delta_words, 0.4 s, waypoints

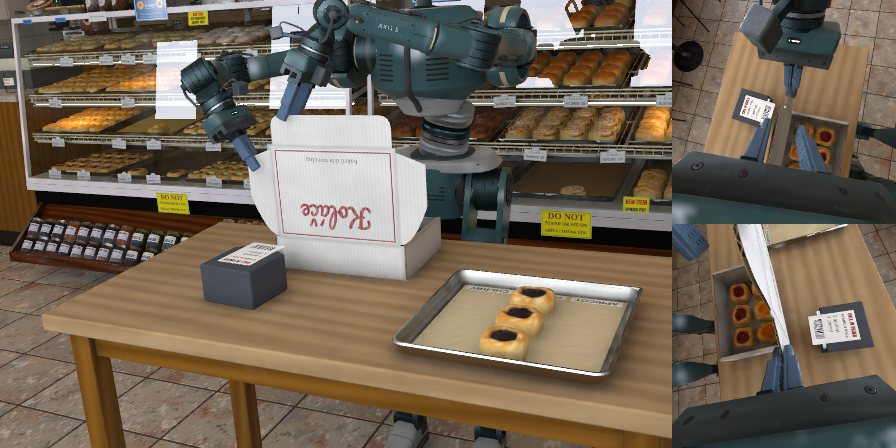R -189 337 1547, 48 85 -24, -46 0 -89, 2. L -110 238 1521, -46 89 2, 43 20 88, 34. Base. Camera 559, -2 29 96, 100 8 0

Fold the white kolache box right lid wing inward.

R right 0 tipaway 0 close 2 L right 15 down 11 away 28 B500500500
